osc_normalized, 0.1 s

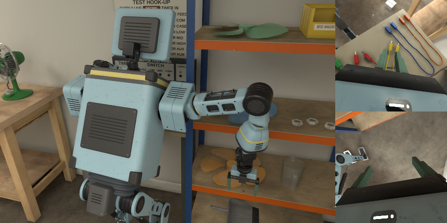R 104 -545 713, 0 -1 -100, 0 -100 1, 110. L 436 222 895, -47 48 -74, 71 71 1, 22. Base. Camera -915 -597 1611, 83 34 -44, 37 -93 -3

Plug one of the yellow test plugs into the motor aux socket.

[0.000, 0.000, 0.000, 0.000, 0.000, 0.000, -1.00, -0.040, 0.039, -0.072, 0.000, 0.000, -0.012, 0.63, 0.000, 0.000, 0.000]
